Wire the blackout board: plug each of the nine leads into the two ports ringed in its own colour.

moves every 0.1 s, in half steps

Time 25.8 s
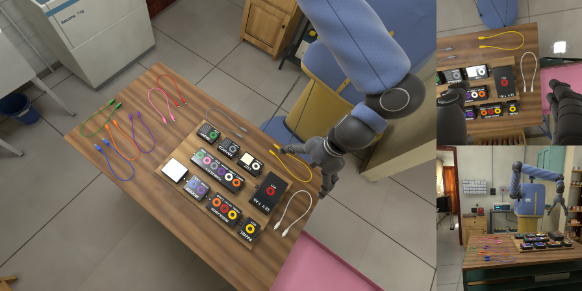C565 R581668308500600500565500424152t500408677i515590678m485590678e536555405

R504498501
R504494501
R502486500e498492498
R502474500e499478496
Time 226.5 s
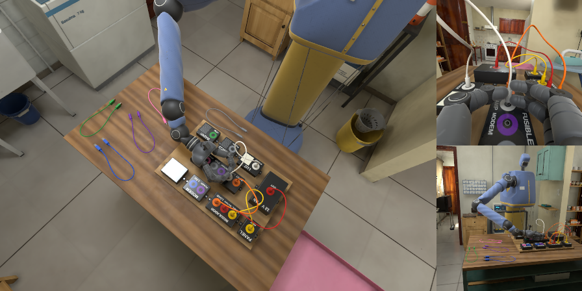C565 R527712317578516440439500421001t500487660i515510660m485512662e461651475

hold
R502498502t500515490i500489494m500485492
R502500502500500498500
R502502502t500516489m500484491
R502504502t500518488i500487492m500483490
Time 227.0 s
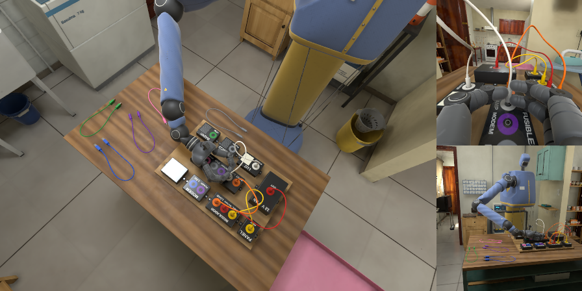C565 R527712317578515440439500421001t500487660i515510660m485511662e461652475

R502508502t500519487i500486492m500482489
R504512503t500520486i500485491m500481488
R504514503
R503516505
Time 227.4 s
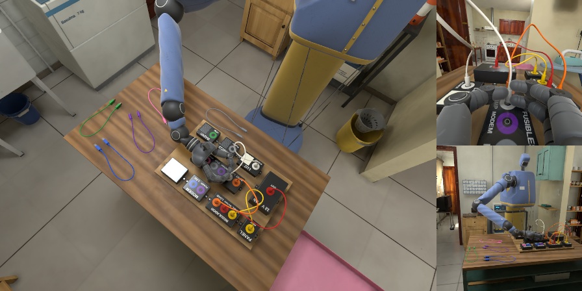C565 R527713316578515440439500421001t500487660i515510660m485512662e462652474

R503520505
R503524505
R501524504
R503524505
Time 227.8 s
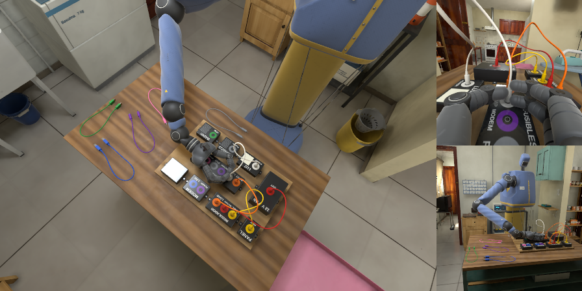C565 R527714316578515440439499421001t500487660i515510660m485511662e462653474

R503530505
R503534505504502499500
R503540505
R502498502502500498500
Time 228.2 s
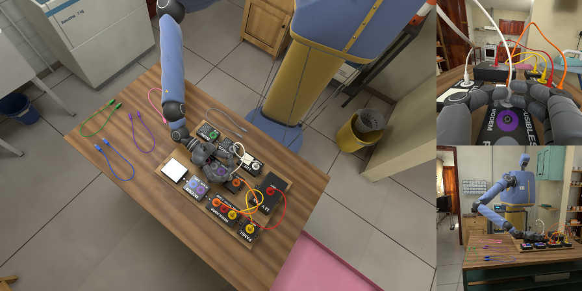C565 R527715316578515439438499421001t500487660i515510660m485511662e463654474

hold
hold
hold
hold
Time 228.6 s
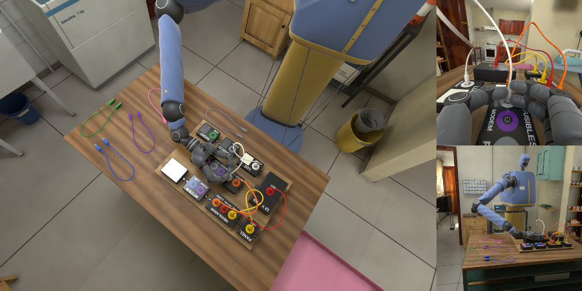C565 R527714316578515439439499421001t500487660i515510660m485511662e462654475

hold
R504496503500500500500
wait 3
Rt500519486i500486491m500482489
R503498505502500498500t500509492i500495495m500492493
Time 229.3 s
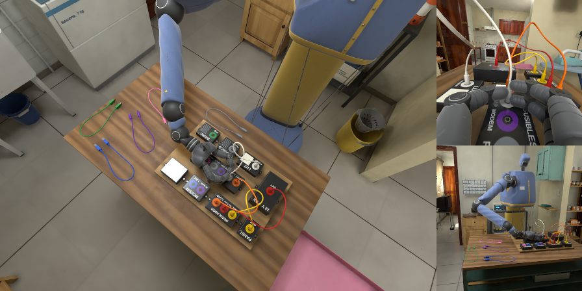C565 R527714316578515439439499421001t500487660i515510660m485511662e462653475

R503500505504500499500t500496498i500507499m500505497
Rt500489500i500512500m500511498
Rt500487501i500513501m500511499
Rt500491500i500509501m500511500
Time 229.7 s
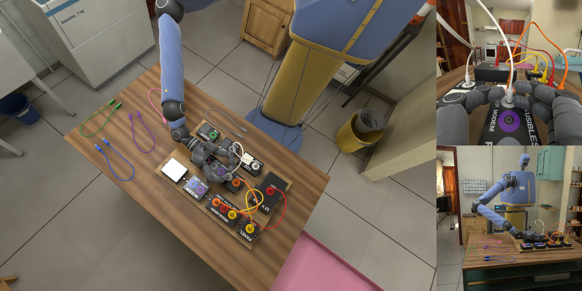C565 R527714317578515439439500421018t500478659i515519660m485519659e462653475

Rt500497500i500503501m500508501
hold
Rt500501500
hold
R500500502m500502502
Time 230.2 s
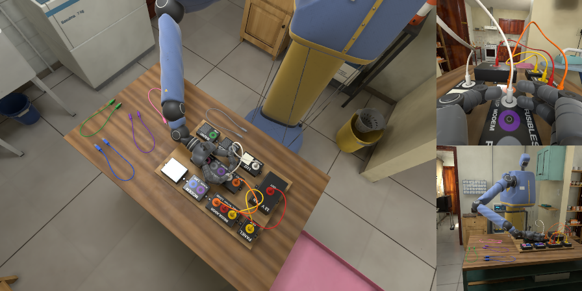C565 R527714317578515439439501421025t500476659i515523660m485525659e462653475

Rm500501502
R495500505m500500501
R485500513
R475496521m500499500
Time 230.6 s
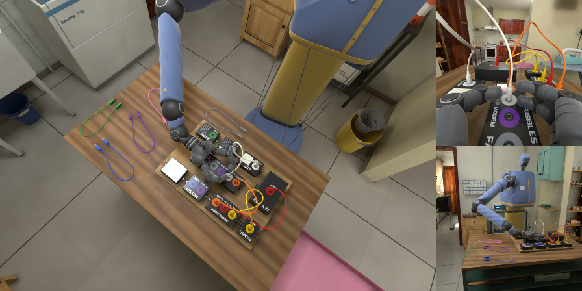C565 R526714318578515439439501421025t500476659i515522661m485525661e462653476

R465488530m500498500
R463470531500500502500
R470440525501498506500m500498500
R480416518504496511500
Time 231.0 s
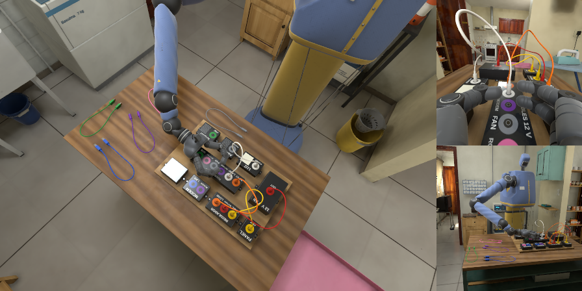C565 R519710323578516439438500421025t500476659i515522661m485524661e458647483

R478408518511496515500m500499499e467424510
R464416525519496518500
R441444541525502519500
R419470557529508520500
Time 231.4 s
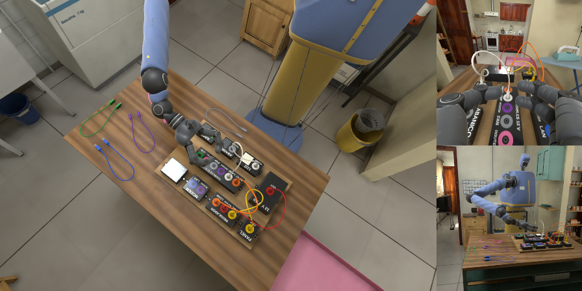C565 R510693329575533443439502421024t500476659i515522661m485522660e452630488

R404486572531512519500
R393492576533516519500
R390496578533520519500e490436551
R393496576531520519500e495440552
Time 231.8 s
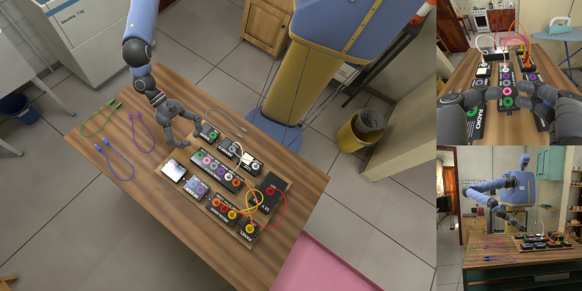C565 R490692343564553445431510428024t500476659i515522661m485522660e449616501

R393496576529522516500e497452544
R393496576530524514500e500460541
R390496578528526514500e502464541
R388496579528528514500e503468537
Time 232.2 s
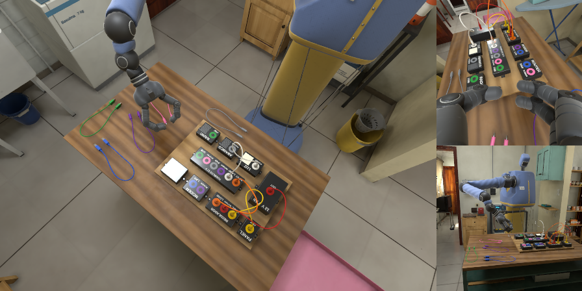C565 R463692362546572448417515447024t500476659i515522661m485522660e449606512

R392496578528528512500e504474529
R390496578526530511500e501476525
R390496578526530511500
R390496578526532511500
